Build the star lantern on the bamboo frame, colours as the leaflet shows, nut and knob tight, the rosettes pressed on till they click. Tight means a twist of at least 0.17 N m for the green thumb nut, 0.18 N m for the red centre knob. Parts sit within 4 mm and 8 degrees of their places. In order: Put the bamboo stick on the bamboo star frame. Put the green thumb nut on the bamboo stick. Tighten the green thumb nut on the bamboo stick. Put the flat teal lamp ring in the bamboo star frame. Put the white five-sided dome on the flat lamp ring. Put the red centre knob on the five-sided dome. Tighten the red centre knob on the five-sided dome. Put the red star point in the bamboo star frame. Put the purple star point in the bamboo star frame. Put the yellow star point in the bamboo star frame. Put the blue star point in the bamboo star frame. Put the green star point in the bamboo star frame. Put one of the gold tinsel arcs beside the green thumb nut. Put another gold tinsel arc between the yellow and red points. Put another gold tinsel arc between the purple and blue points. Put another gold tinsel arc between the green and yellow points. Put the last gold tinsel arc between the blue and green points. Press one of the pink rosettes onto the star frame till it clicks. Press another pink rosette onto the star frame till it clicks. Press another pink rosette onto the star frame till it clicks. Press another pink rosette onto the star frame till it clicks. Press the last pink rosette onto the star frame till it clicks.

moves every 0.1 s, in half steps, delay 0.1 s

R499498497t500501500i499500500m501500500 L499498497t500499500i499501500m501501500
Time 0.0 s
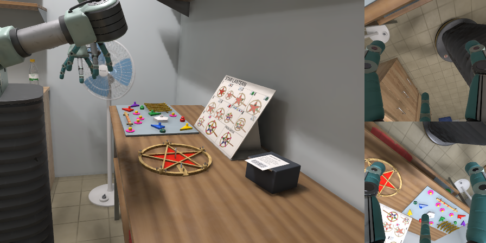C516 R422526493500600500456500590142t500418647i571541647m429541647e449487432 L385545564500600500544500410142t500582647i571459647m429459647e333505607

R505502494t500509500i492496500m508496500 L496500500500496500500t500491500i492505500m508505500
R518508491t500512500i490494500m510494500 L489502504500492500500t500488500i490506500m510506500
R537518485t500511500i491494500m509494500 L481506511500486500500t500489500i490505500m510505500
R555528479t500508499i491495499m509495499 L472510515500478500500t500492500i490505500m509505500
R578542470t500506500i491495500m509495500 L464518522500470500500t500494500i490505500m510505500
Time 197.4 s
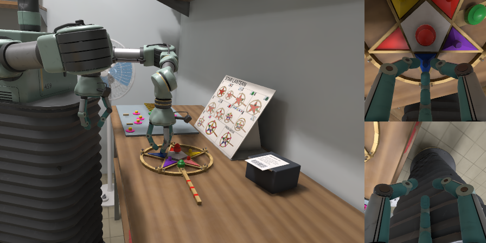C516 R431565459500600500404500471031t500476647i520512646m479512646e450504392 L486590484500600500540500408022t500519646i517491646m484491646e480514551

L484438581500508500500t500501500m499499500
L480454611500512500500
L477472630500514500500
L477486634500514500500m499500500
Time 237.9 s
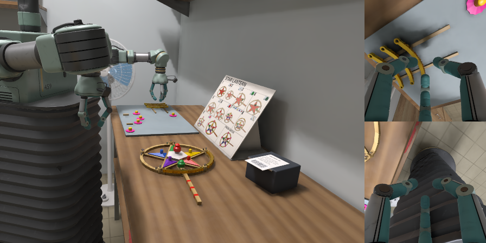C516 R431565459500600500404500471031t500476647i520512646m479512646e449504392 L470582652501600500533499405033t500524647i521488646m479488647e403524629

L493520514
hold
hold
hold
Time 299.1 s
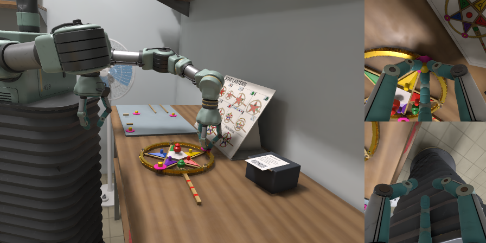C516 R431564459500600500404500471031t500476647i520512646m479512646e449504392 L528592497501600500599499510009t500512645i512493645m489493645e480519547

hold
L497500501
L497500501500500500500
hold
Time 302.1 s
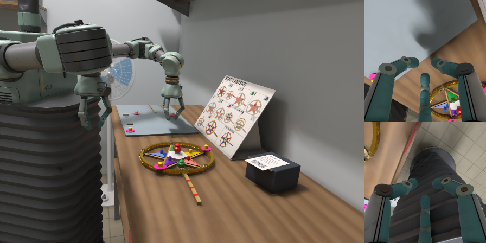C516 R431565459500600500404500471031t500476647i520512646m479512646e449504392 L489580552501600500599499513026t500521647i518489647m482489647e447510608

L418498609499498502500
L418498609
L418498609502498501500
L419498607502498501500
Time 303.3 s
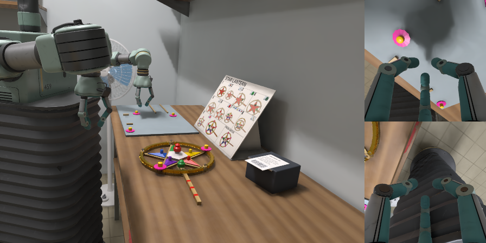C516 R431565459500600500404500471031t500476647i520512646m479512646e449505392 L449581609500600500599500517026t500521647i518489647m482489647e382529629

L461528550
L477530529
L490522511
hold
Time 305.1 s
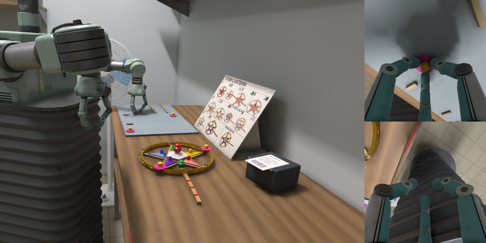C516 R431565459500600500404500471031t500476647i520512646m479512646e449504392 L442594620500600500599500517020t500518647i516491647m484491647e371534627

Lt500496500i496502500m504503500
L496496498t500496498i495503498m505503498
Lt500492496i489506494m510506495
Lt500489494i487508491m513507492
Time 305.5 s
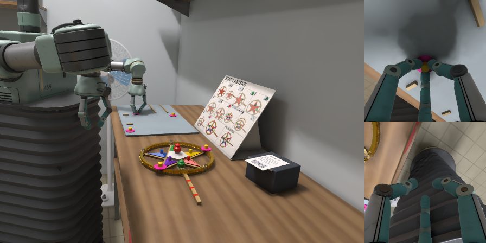C516 R431565459500600500404500471031t500476647i520512646m479512646e449504392 L441594620500600500599500517012t500513647i512493647m487493647e371534627

L498496499t500491495i489507493m511506493
L498492499t500492496
L499482497t500490495i488507493m512507493
L500468496t500489495i486508492m514508492
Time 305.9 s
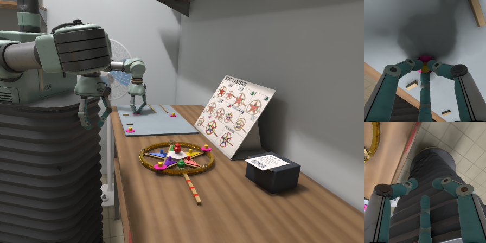C516 R431565459500600500404500471031t500476647i520512646m479512646e449504392 L441594620500600500599500517010t500513646i511493646m488493646e371534627

L503448486t500488494i486509491
L508432470m515508491
L522428439t500489494
L534436410e568484512
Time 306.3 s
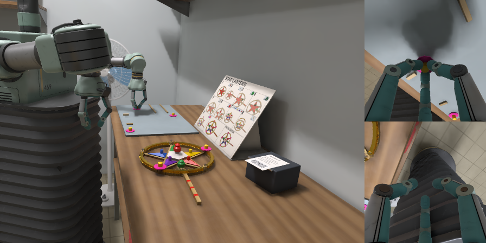C516 R431565459500600500404500471031t500476647i520512646m479512646e449504392 L442585617500600500599500517010t500512646i511493646m488493646e372531627

L544454386e589494511
L549472377
L547486371
L544494368
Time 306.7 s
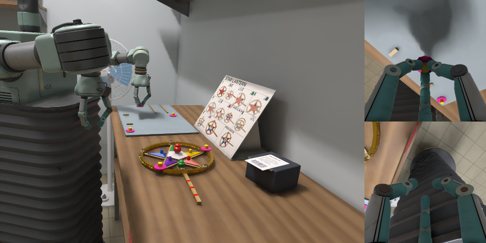C516 R431564459500600500404500471031t500476647i520512646m479512646e449504391 L450578599500600501599500517010t500512646i511493646m488493646e385529629

L541496366
L537496364
L535496363
L533496362
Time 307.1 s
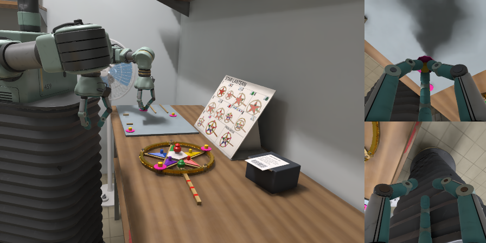C516 R431565459500600500404500471031t500476647i520512646m479512646e449504392 L457578577500600501599500517010t500512646i511493646m488493646e407522628

L530498361
L527498361
L525498361e645456412
L524498360e638464404
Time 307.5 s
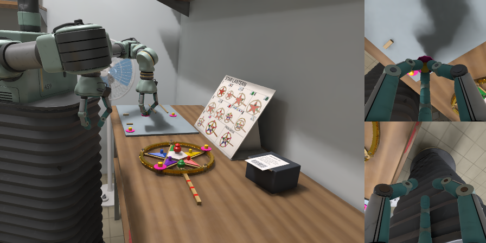C516 R431565459500600500404500471031t500476647i520512646m479512646e449504392 L463578553500600501599500517010t500512646i511493646m488493646e432512619

L521498361e631470387
L517496359
L513498359
L511496358
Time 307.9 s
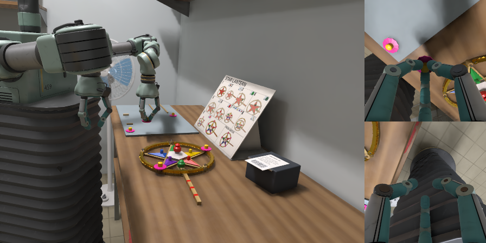C516 R431565459500600500404500471031t500476647i520512646m479512646e449504392 L466578530500600501599500517010t500512646i511493646m488493646e455506600

L508498359
L506498360
L503502360
L500508366
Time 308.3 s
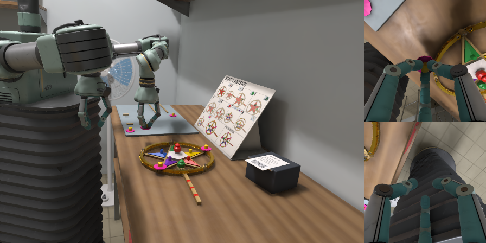C516 R431565459500600500404500471031t500476647i520512646m479512646e449504392 L468578506500600501599500517010t500512646i511493646m488493646e471506577

L498524385e538520380
L497538411e526528408
L498546445e515530443
L498540472
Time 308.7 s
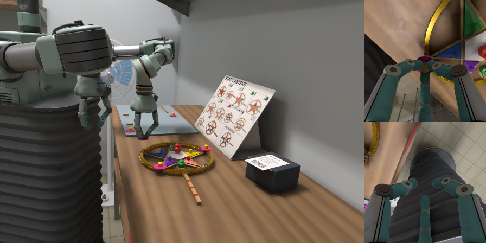C516 R431565459500600500404500471031t500476647i520512646m479512646e449504392 L468583487500600501599500517010t500512646i511493646m488493646e478508556

L498528490
hold
L498502499498500499500
hold
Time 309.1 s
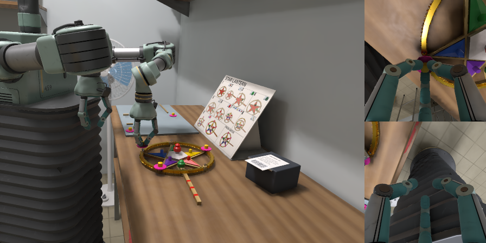C516 R431565459500600500404500471031t500476647i520512646m479512646e449504392 L468587485500600501599500517010t500512646i511493646m488493646e479512552

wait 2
L499500502
L501506503
L501510503
L499510502
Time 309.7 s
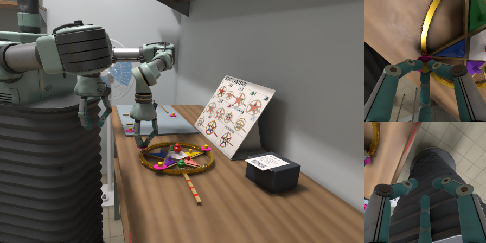C516 R431565459500600500404500471031t500476647i520512646m479512646e449504392 L469588485500600500599500517010t500512646i511493646m488493646e479513552

L499510502
L497510501
L497510501
L497510501
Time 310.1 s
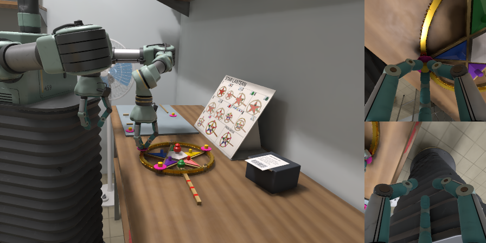C516 R431565459500600500404500471031t500476647i520512646m479512646e449504392 L469590485500600500599500517010t500512646i511493646m488493646e480514552

L498510499
L498510499
L498510499i485508491m515509491
L498514499
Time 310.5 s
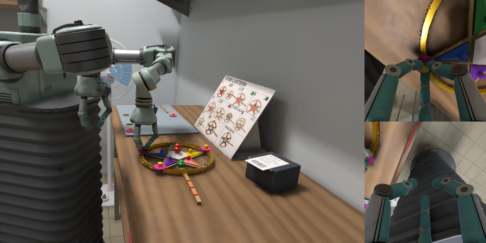C516 R431565459500600500404500471031t500476647i520512646m479512646e449504392 L469592485500600500599500517010t500512646i511493646m488493645e480515552

L498516499
L497520501
L497524501
L500498500
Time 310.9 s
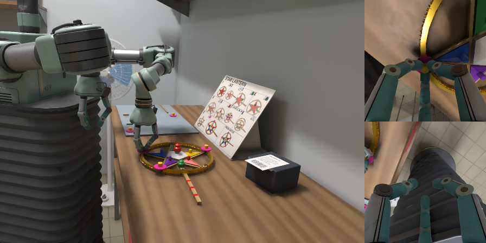C516 R431564459500600500404500471031t500476647i520512646m479512646e449504392 L469592485500600500599500517010t500512645i511493645m489493645e480516552

L498498499
hold
L498500499
hold
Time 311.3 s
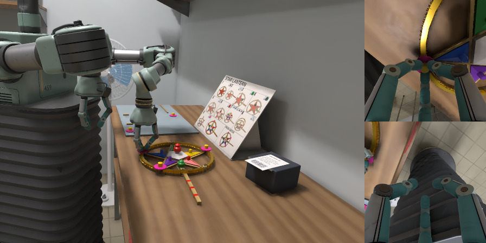C516 R431565459500600500404500471031t500476647i520512646m479512646e449505392 L469592485500600500599500517010t500512645i511493645m489493645e480516552

hold
L498498499
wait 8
Lt500494497i491505496m508505496
L498500499500502500500t500499500i499501500m501501500
L498498499500500500500t500501500i501499500m499499500
L498496499t500503500i502499500m498499500
L497486501t500504499i503498499m497498499
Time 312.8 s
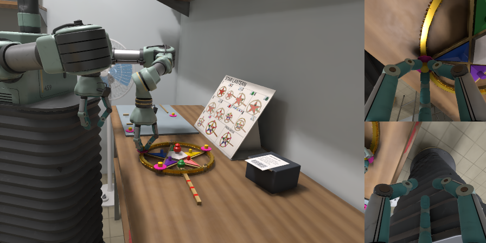C516 R431565459500600500404500471031t500476647i520512646m479512646e449504392 L469592485500600500599500516012t500513646i513492646m487492646e480516552

L498474504t500506500i504498500m495498500
L500454518i504498500
L504444538t500504501
L510444570i502499501m498499501
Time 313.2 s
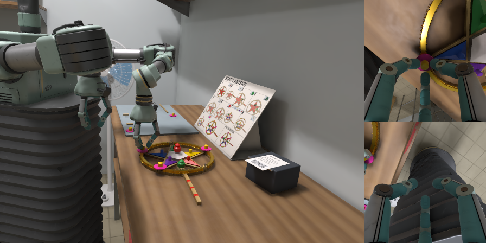C516 R431565459500600500404500471031t500476647i520512646m479512646e449504392 L469589486500600500599500517022t500519646i516490646m483490646e479513553

L514456601
L519472623500502500500
L520484633
L520492633
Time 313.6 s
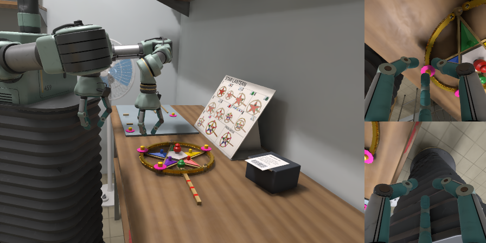C516 R431565459500600500404500471031t500476647i520512646m479512646e449504392 L471581500500600500599500517026t500521646i518489647m482490646e475508569

L520496633
L519498631502502501500
L519498631e421498604
L519496631e418500597
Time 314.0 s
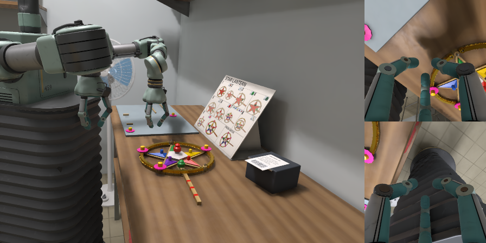C516 R431565459500600500404500471031t500476647i520512646m479512646e449504392 L475580523500600499599500516027t500521646i519489647m481490646e463507591

L521496632501502498500e412500590
L521496632
L519498631
L519498631503502499500
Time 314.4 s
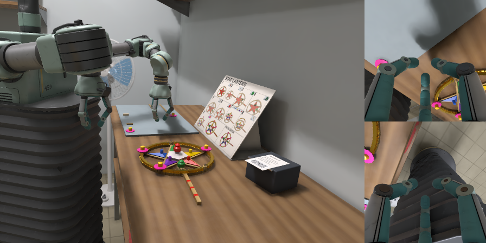C516 R431565459500600500404500471031t500476647i520512646m479512646e449505392 L479580545500600499599500514027t500521646i519489647m481490646e448508607

L519496631
L521498632502502501500
L521496632502502501500
L521498632
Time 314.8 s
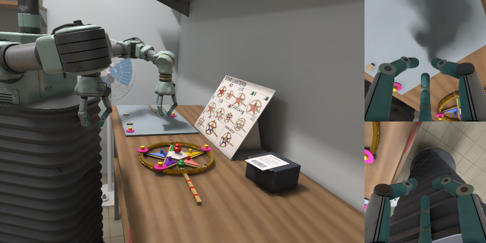C516 R431565459500600500404500471031t500476647i520512646m479512646e449505392 L483580568500600500599500513027t500521646i518489647m481490647e434511618

L519496631501502498500
L519498632501502498500
L519496631
L519498631503502499500
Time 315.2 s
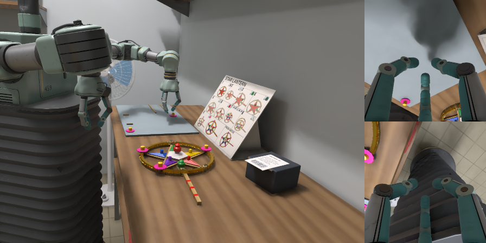C516 R431565459500600500404500471031t500476647i520512646m479512646e449505392 L487580590500600499599500512027t500521646i518489647m481490647e424515623

L519500626
L517510614502502501500
L513520594e510496494
L509528563e514494494
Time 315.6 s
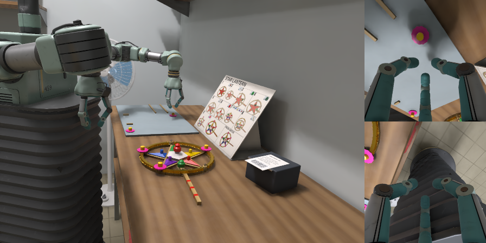C516 R431565459500600500404500471031t500476647i520512646m479512646e449505392 L491581612500600499599500512027t500521646i518489647m481490647e421517624

L504528536
L500518513
L498508504501502498500
hold
